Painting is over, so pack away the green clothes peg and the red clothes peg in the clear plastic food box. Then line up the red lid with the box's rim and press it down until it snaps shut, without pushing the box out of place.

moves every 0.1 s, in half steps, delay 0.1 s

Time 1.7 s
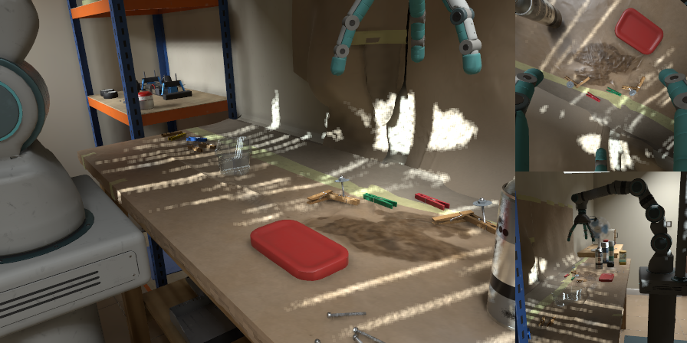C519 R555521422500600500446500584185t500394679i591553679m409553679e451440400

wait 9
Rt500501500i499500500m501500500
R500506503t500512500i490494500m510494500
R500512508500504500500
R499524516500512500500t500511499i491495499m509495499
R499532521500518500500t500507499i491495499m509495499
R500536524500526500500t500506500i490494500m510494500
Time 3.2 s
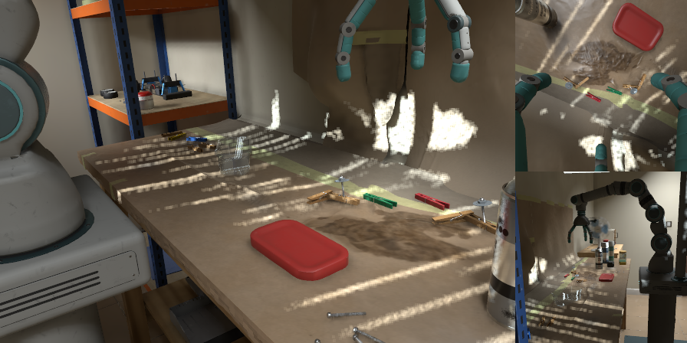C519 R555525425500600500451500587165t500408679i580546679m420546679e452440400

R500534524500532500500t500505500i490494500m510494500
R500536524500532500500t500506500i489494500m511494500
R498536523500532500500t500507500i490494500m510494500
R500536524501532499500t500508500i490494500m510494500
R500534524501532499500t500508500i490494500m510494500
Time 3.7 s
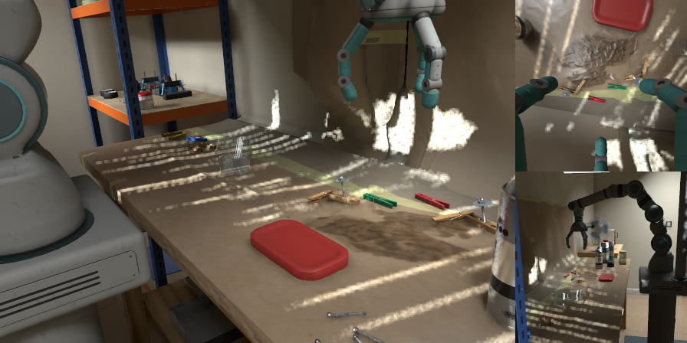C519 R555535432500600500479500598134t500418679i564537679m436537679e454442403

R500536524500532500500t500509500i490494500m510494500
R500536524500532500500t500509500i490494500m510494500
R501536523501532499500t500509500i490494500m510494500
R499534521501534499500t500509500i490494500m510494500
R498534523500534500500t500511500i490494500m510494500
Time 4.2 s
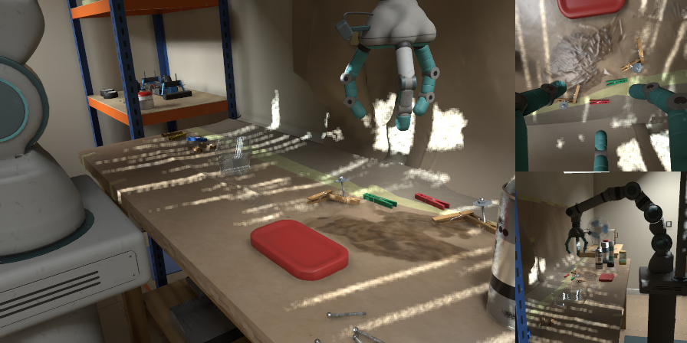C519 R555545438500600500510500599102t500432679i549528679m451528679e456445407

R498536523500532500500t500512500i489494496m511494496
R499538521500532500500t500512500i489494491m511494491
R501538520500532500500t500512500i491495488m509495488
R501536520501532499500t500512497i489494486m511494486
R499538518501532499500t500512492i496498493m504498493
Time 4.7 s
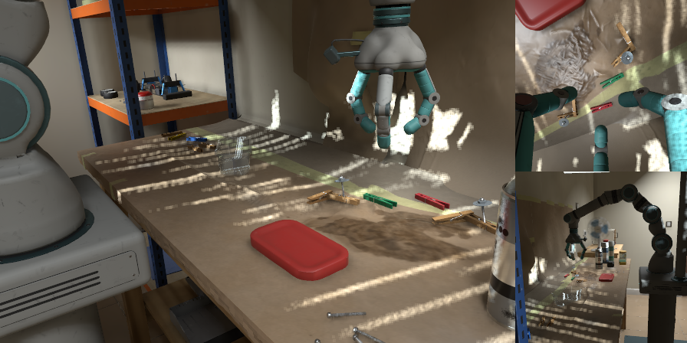C519 R555555444500600499541501591065t500450679i533519669m467519669e460448410

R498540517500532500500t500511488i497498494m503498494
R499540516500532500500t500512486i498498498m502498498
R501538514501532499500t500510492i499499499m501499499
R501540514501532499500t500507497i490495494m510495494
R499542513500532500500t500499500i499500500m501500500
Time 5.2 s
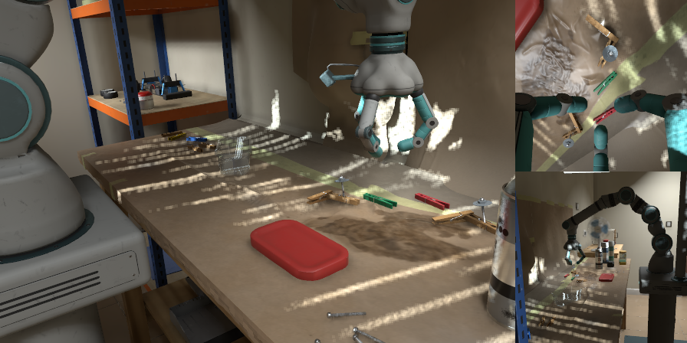C519 R555566449500600500567500574044t500468663i528516661m472516661e463452414

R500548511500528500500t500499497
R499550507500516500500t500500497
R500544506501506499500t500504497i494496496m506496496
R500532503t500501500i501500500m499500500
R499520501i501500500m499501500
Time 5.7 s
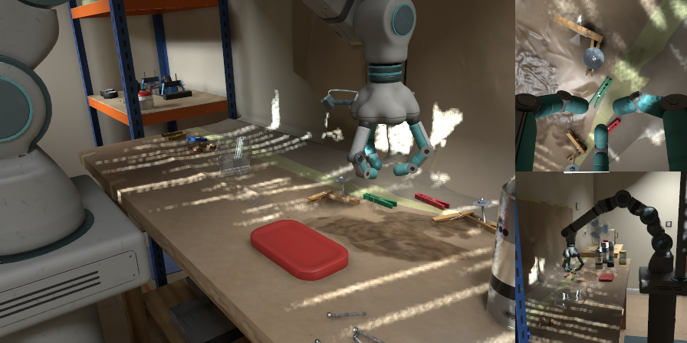C519 R555579451500600499579500561036t500470660i523514659m477514659e467456417

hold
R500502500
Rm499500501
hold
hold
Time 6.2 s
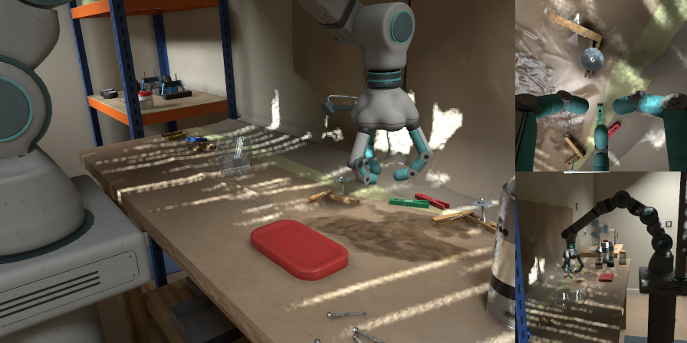C519 R555580451501600500579500562041t500469661i526515660m474515661e467457418

R507500495
R514500491
R522498488
R525498488500504500500
R518500489500516500500
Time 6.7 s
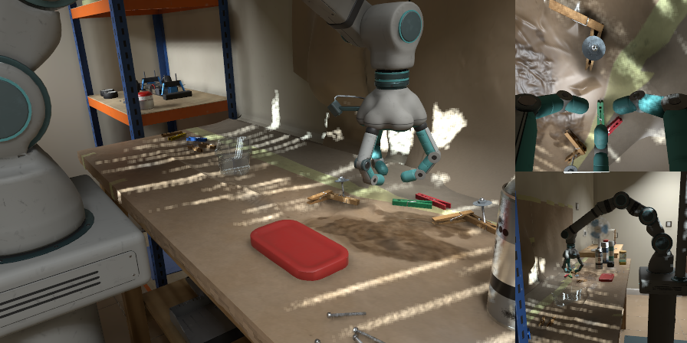C519 R558580449500600500579500561041t500469661i526515660m473515661e469458417

R508500494500528500500
R506498497500534500500
R504498498500536500500
R504500498500536500500
R503500497500536500500
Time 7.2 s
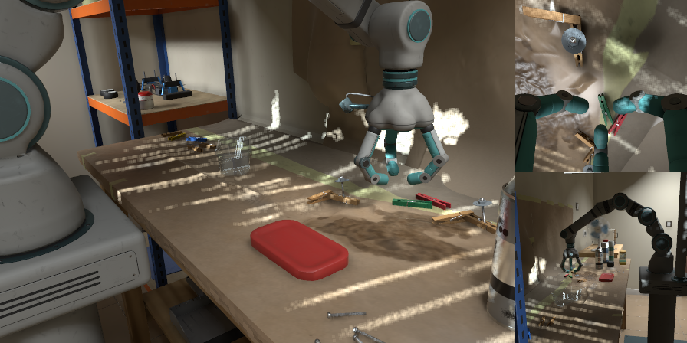C519 R561580448500600500593500536041t500469661i526515660m473515661e471460417

R503500497500536500500
R503498500500536500500
R503498500500536500500
R504500498500536500500
R503500497500536500500
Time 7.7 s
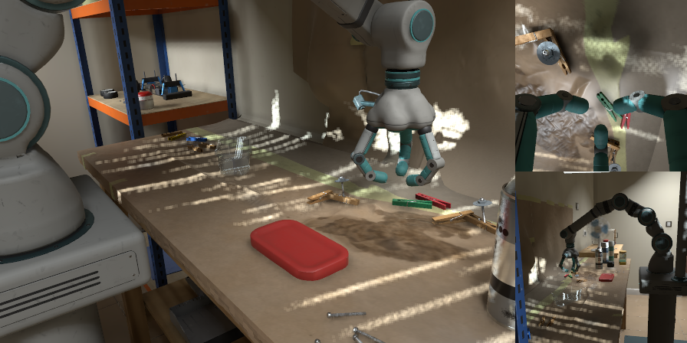C519 R562580447500600500600500502041t500469661i526515660m473515661e472460417

R501500499500534500500
R503498500500534500500
R504500498500536500500
R503500497500536500500
R503500497500536500500
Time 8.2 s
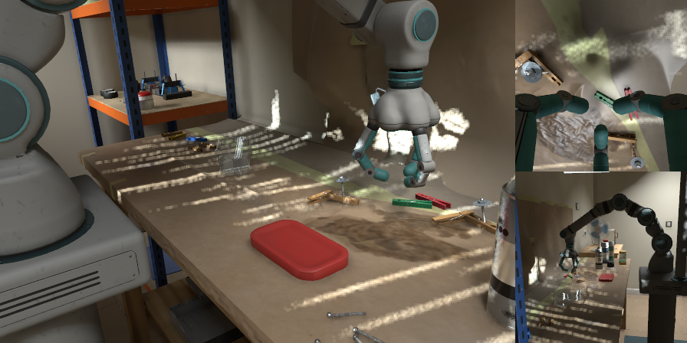C519 R562580447500600500595500468041t500469661i526515660m473515661e472461417

R503500497500536500500
R501500499500536500500
R501500499500534500500
R504500498500534500500
R503500497500536500500
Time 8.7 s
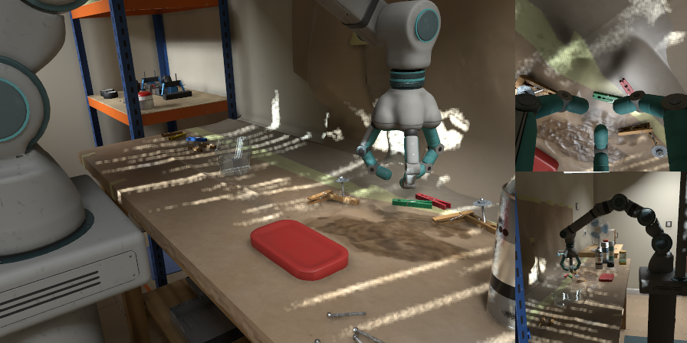C519 R563580446499600500579500438041t500469661i526515660m473515661e473461417

R503498497500536500500
R504498498500536500500
R504500498500536500500
R504500498499536499500
R504498498499534499500
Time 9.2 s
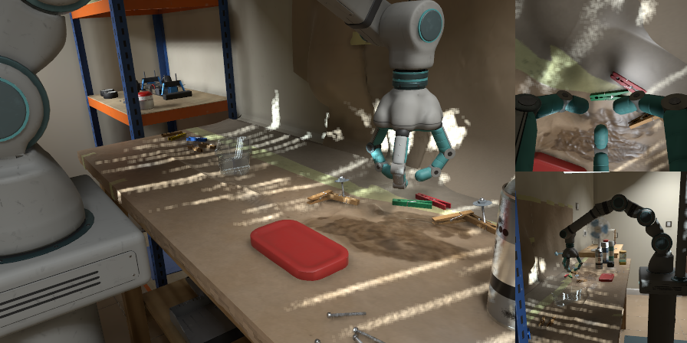C519 R564580446499600500552500415041t500469661i526515660m473515661e473462417

R501498499500534500500
R503500497501536499500
R504500498501536499500
R503500497500536500500
R501498499500536500500
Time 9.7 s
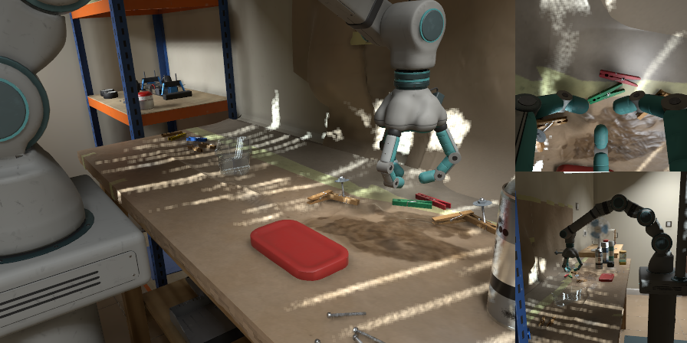C519 R565580445500600500520500402041t500469661i526515660m473515661e474462416

R503498500500534500500
R504500498500534500500
R503500497500536500500
R503500497500536500500
R504500498500534500500
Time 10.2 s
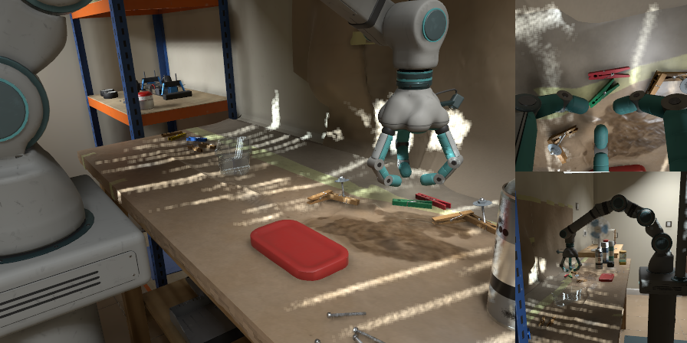C519 R566580445500600500486500401041t500469661i526515660m473515661e474462416

R504500498500532500500
R504500498500526500500
R501500499500514500500
hold
hold
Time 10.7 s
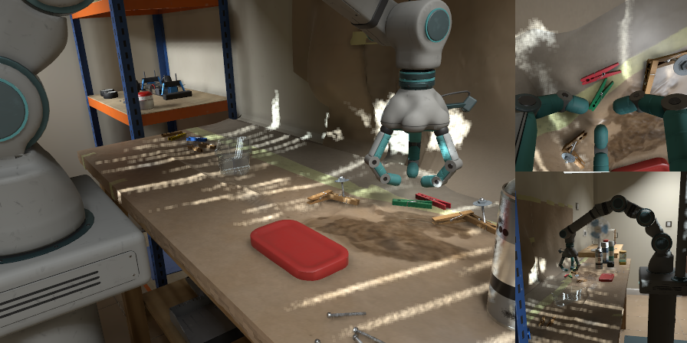C519 R567580444500600500464500407041t500469661i526515660m473515661e475463416

R500500500500500500500
hold
R501506499
R503516497
R504530496
R504538496
R503536497
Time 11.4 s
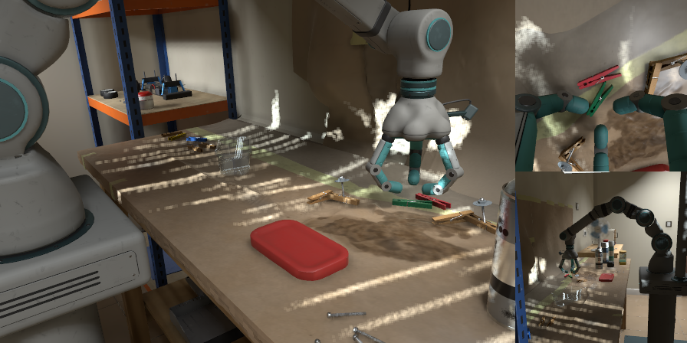C519 R567585444500600500464500407041t500469661i526515660m473515661e476464417

R501530499
R500524500
R500518500
hold
hold
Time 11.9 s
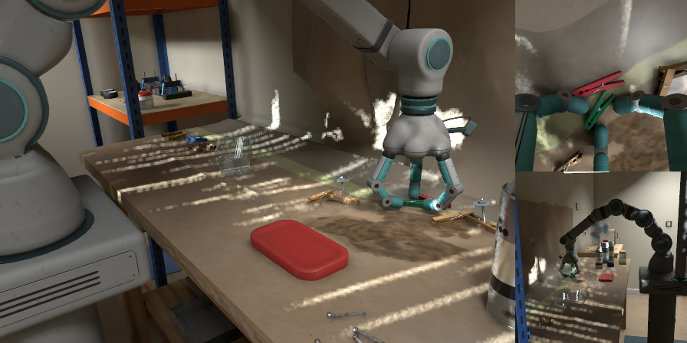C519 R568592444500600500464500407041t500470660i526515660m473515661e479468417

hold
Rt500506501i495498501m506497500
Rt500512501i490495501m511494500
Ri490494500
Rt500511500i489494500m511494500
Rt500500499i498499498m502499498
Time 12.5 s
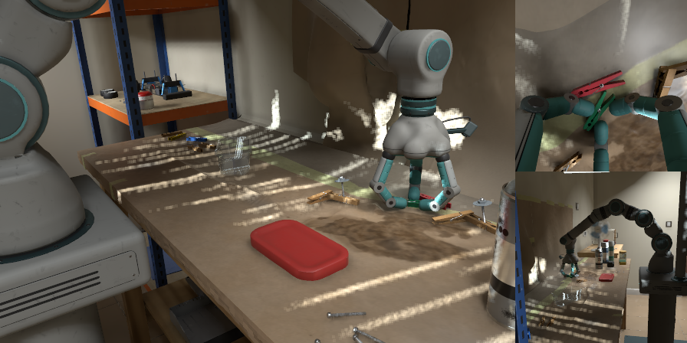C519 R568592444500600500464500407022t500480661i519511661m482511661e479468417

Rt500501497i497498496m503498496
Rt500502495i497496494m503496494
Rt500503497
Rt500505498i496496498m504496498
Rm503497499
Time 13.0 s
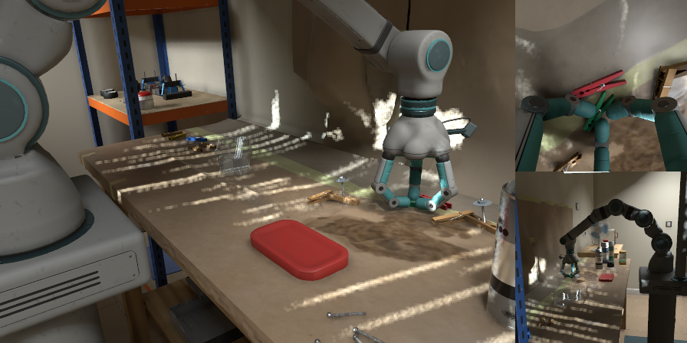C519 R568592443500600500464500407016t500480660i514510658m486509658e479468418

Ri498496499m502497499
Rt500505497
R500492500
R500482500
R500462500
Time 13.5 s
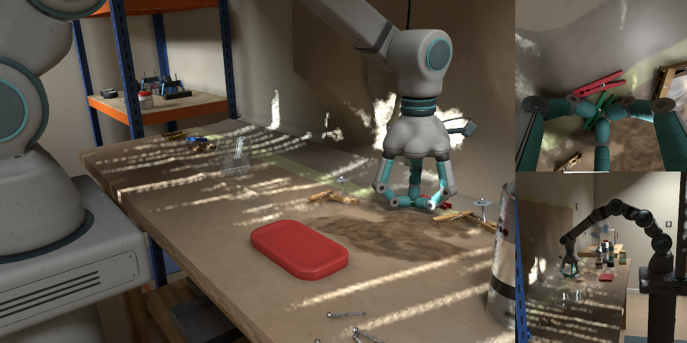C519 R568592443500600500464500407015t500481661i513510659m487509659e478468417

R499444501
R493426507500492500500
R485420513500484500500
R474426525500474500500
R462444533499466501500
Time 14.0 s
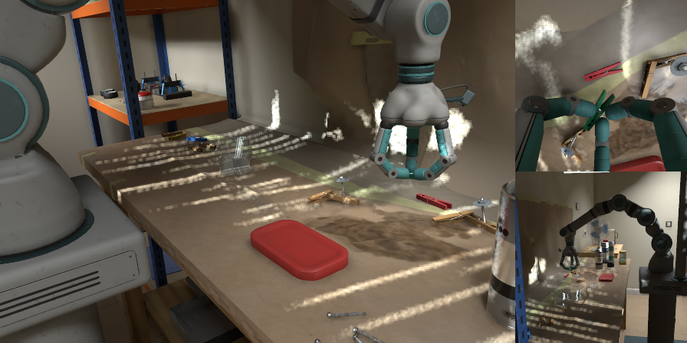C519 R566576445501600501470501405015t500481661i513510659m487509659e473460415

R454462541499464501500
R449474546499462501500i499495498m501496499
R448484547499462501500
R445492547501464501500
R445496550501464501500
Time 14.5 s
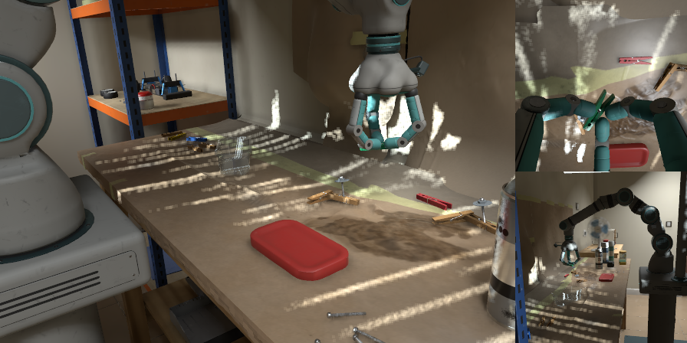C519 R553565456500600499504499400015t500480661i513510659m487509659e463453417

R445498550500464500500
R445498550500464500500
R444500549501464501500
R444500549500464503500
R447500549501464501500t500506496i500494498m500496498
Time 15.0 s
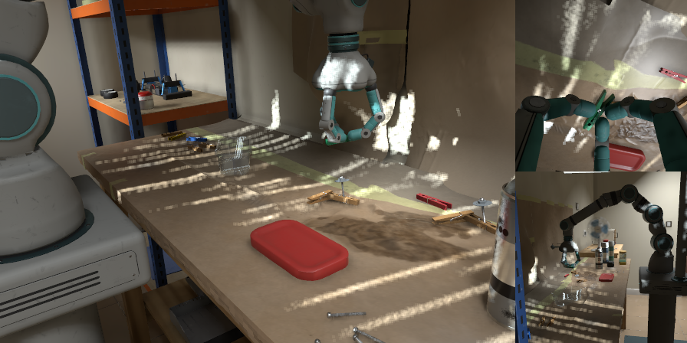C519 R538565470500600500538500408015t500480661i513510659m487509659e455450420

R447500549500462500500
R444500549500462500500
R444498549501464501500
R447498549501464501500
R445500550501464501500
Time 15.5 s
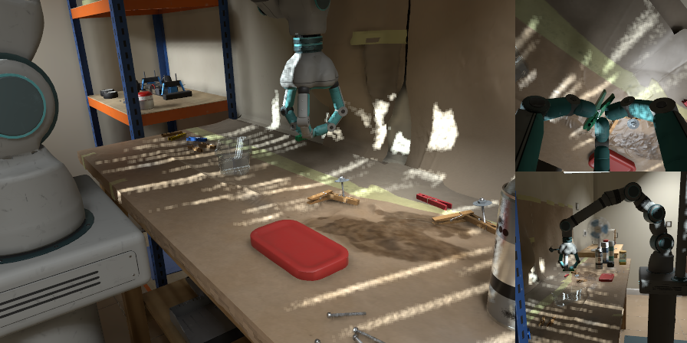C519 R523565484500600500568500427015t500480661i513510659m487509659e448448423

R444500549501464501500
R444500549500464500500
R445500550500464500500
R447500549500464503500
R447500549500462503500
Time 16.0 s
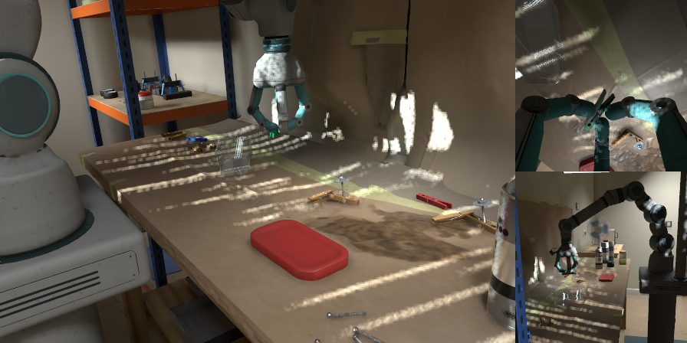C519 R508565498501600500589499455015t500480661i513510659m487509659e442448427

R444500549500462500500
R444498549500464500500
R445498550501466501500i501494498m499496499
R445500550501466501500
R449504546501474501500
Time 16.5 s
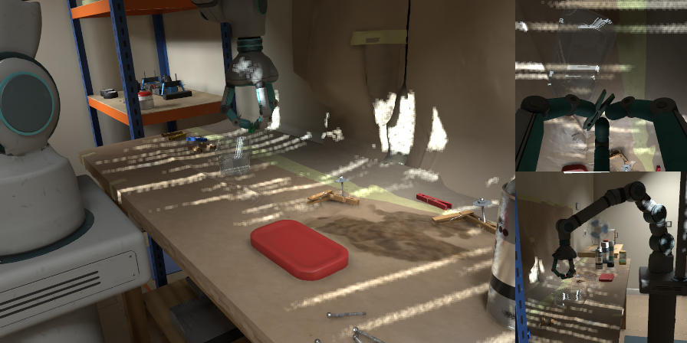C519 R492565511500600499599500488015t500480661i513510659m487509659e437449432

R455504540501484501500
R469504528
R482504516500498500500
R493502507
hold
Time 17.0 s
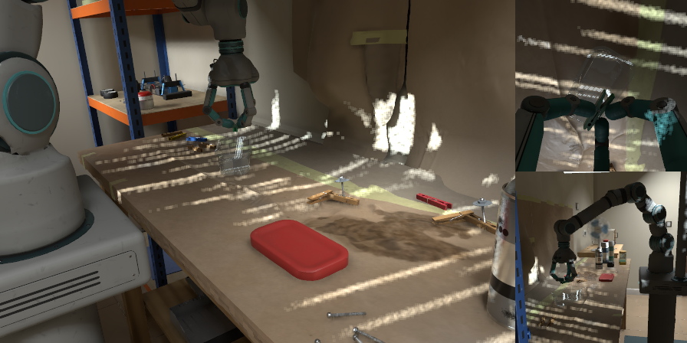C519 R482566521500600499600500503015t500480661i513510659m486509659e434451436

hold
hold
R500508500
R500518500
R501530501
R501540501
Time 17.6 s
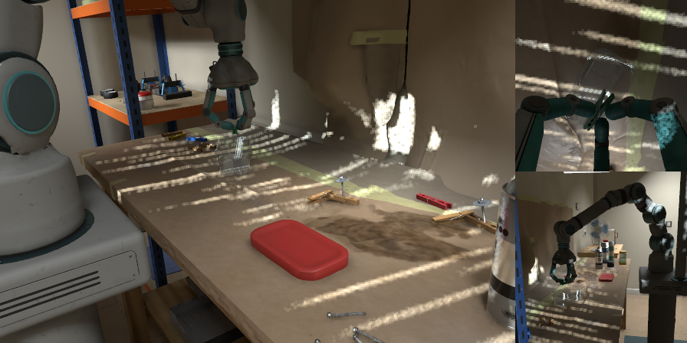C519 R482568521500600500600500503015t500480661i513510659m486509659e434452437

R500542500
R500536500
R500526500
R500520500t500505496i500496499m500497499
R500510500t500502499i500499500m500499500
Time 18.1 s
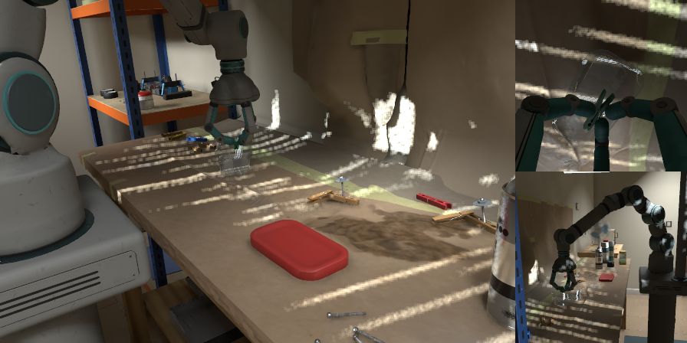C519 R482578521500600499600500503015t500480661i513510659m486509659e435456440

Rt500499500i501501500m499501500
Rt500496500i503502500m497502500
Rt500494500i505503500m495503500
Rt500495500i508503501m492503501
Rt500498500i509503501m492503501
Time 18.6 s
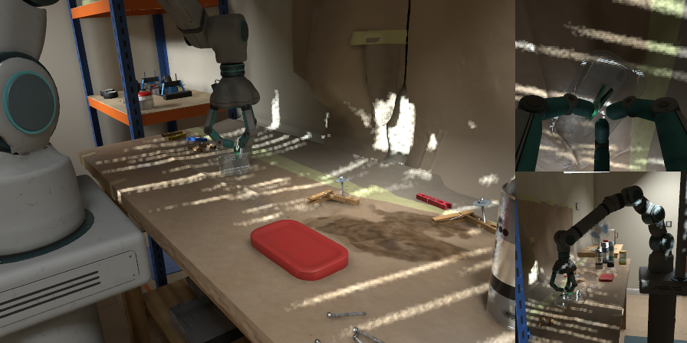C519 R482579521500600500600500503021t500477661i515511659m484511659e436456441

Ri508502502m493502501
Ri506501502m498501501
Rm500500501
hold
Ri500500501m501499500
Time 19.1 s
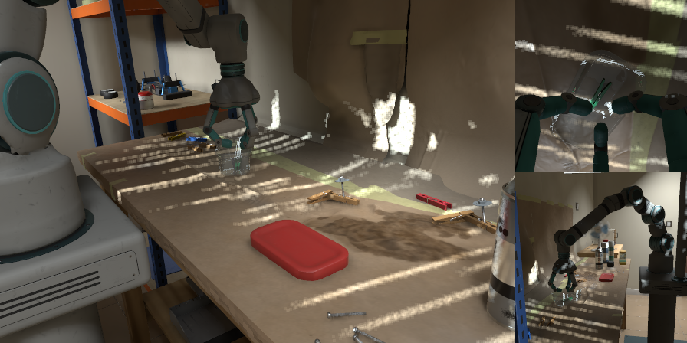C519 R482579521500600500600500503034t500475661i525513661m477513661e436456441

Ri500501500
Rt500502499i496499498m503498498
R501492499t500504497i494497496m506497496
R501482499t500505497i493497496m506497496
R500462500t500498501i500500501m498501501
R503450497t500491503i506504503m492505503
R522448485
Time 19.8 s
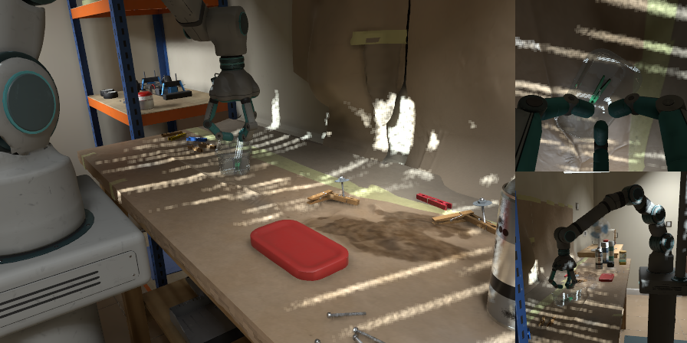C519 R482573521500600500600500503026t500477659i520511659m481511658e435454439

R545458466500498500500
R566474449500494500500
R577488440500490500500
R581498436499488501500
R584498436499488499500
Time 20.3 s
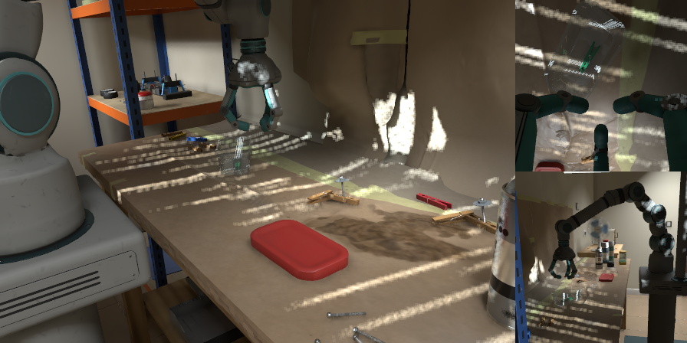C519 R498566509500600500600500508041t500469661i526515661m474515661e439450432

R585498437499488499500
R584498436499488499500
R584500436499488499500
R582500437499488499500
R582500437500488500500
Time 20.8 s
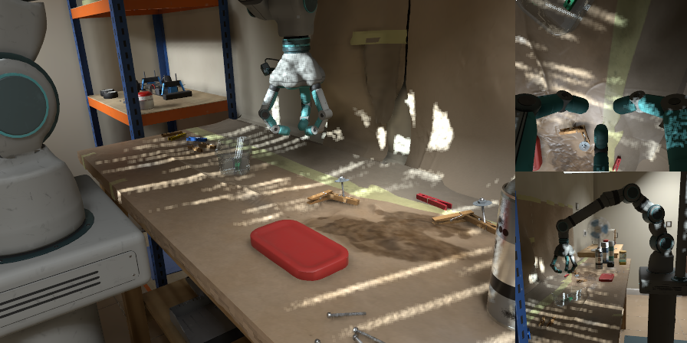C519 R521566491500600500598500520041t500469661i526515661m474515661e447450427

R584500436500486500500
R584500436499486499500
R582500437500488497500
R582500437499488499500
R584498436499488499500
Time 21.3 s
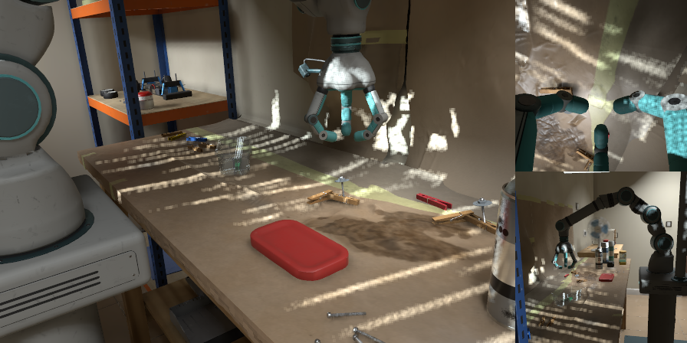C519 R544566474500600500595500532041t500469661i526515661m474515661e458454423

R584500436499488499500
R584502436500488497500
R582508437500488500500
R578516439500488500500
R571534446499490499500
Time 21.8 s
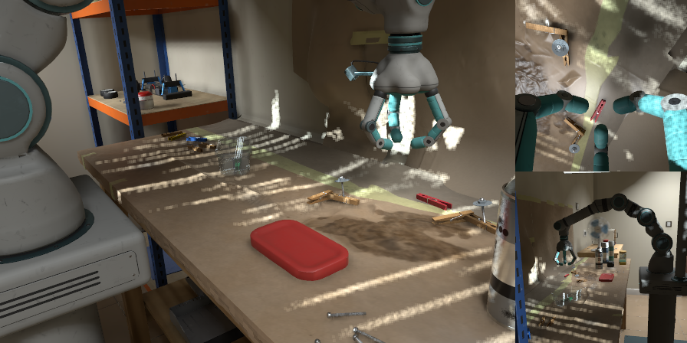C519 R567567456499600500590501543041t500469661i526515661m474515661e471461420

R560548452500492497500
R540554469
R522548485
R508538494499500499500
R503524497
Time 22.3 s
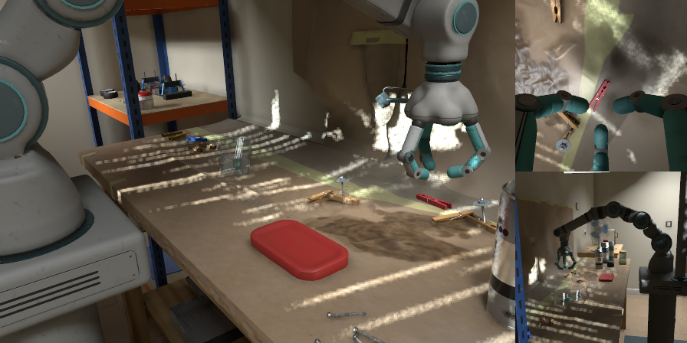C519 R579579447500600500588500548041t500469661i526515661m474515661e482472418

hold
R500502500
hold
hold
R500506500
R501514501500498500500
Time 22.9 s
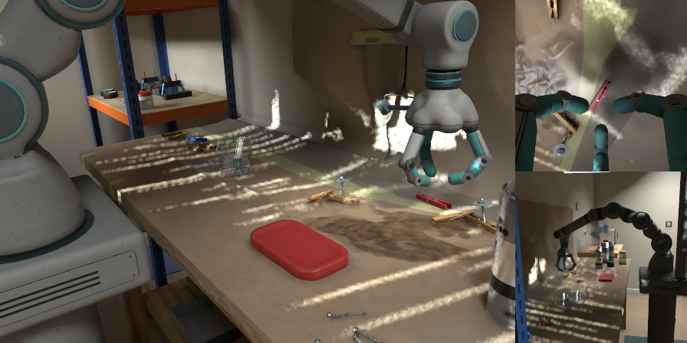C519 R579582447500600500588500548041t500469661i526515661m474515661e483473419

R500528500
R501534499500498500500
R501534499
R500528500
R500520500
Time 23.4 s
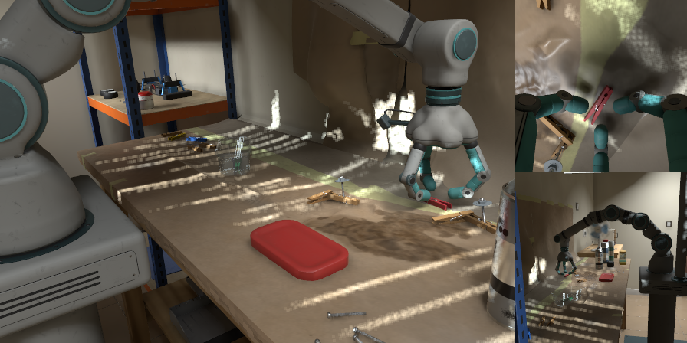C519 R580590447500600500587500549041t500469661i526515661m474515661e485476420

R500514500
R500508500
hold
hold
Rt500507500i495497500m505497500
Rt500513500i490494500m510494500
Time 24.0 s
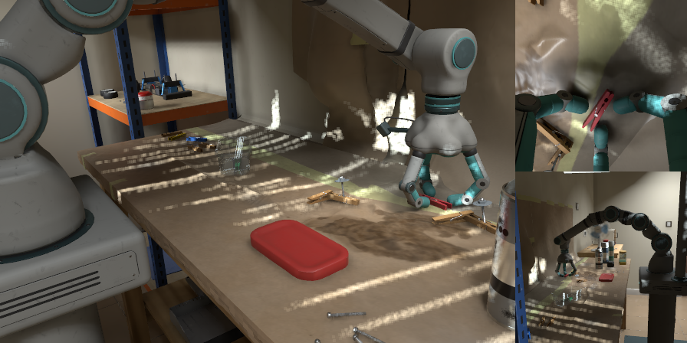C519 R579592447500600500587500549041t500469661i526515661m474515661e486478420

Rt500513500i489494500m510494500
Rt500511500i490494500m510494500
Rt500500498i498499498m502499498
Rt500501496i498498496m502498496
Rt500502495i497496494m503496494
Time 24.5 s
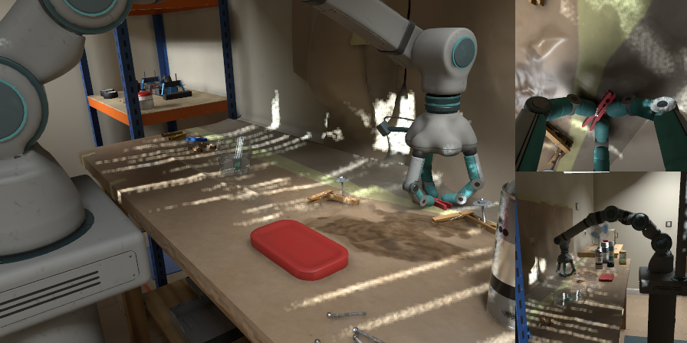C519 R579592447500600500587500549018t500481663i516511662m484511662e485478420

Rm504497496
Rt500505498i496496497m505496497
Rm503497498
Ri498497499m501496499
R500498500t500505497
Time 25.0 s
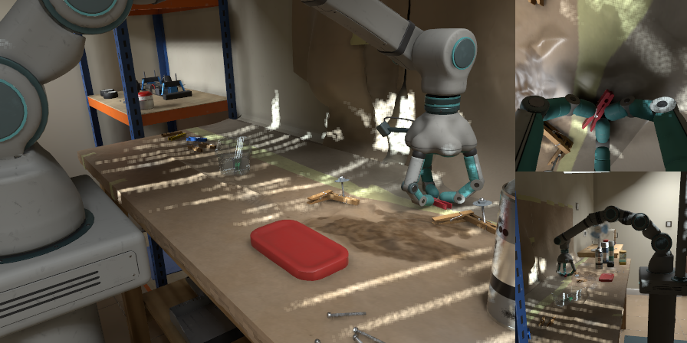C519 R579592447500600500587500549015t500480660i513509658m488510658e486478420

R500492500
R500482500
R500464500
R499446501
R493426507500502500500
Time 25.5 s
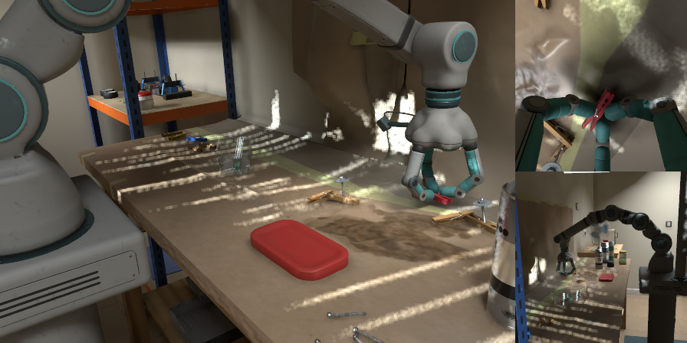C519 R579588447500600500587500549015t500480661i513509658m488510658e485476419

R482418513500504500500
R463422528500508500500t500506496i500497499m499495499
R441436543499510501500
R427458555499512501500
R422476561501512501500
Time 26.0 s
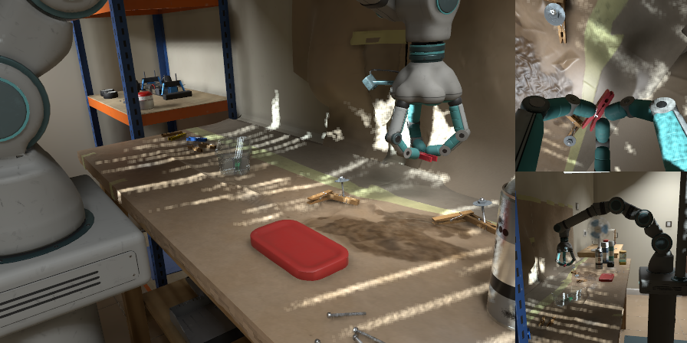C519 R571569453501600500590500544015t500480661i513509658m487510658e475464419

R418490563501512501500
R418496563499512501500
R418500563499512501500
R418498563501512501500
R416498564501512501500
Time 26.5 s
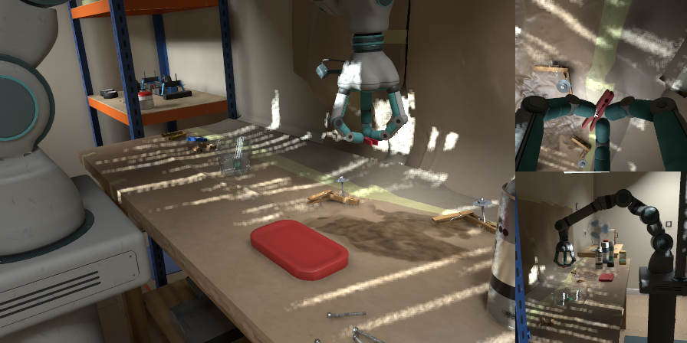C519 R549565470501600499594500533015t500480661i513509658m487510658e461455422

R416500564501512501500i501497500m498494500
R418500563501512501500
R418500563501512501500
R418500563500512500500
R418500563499512501500
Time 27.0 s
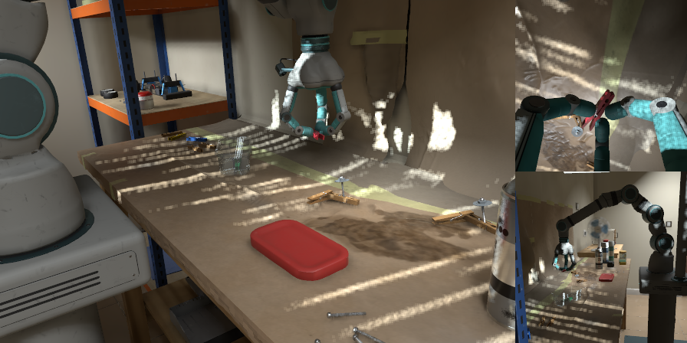C519 R526565488501600500598500522015t500480661i513509659m487510659e450451426

R418498563501512501500
R418500563501512501500
R418500563501512501500
R418500563501512501500
R422500561501512501500
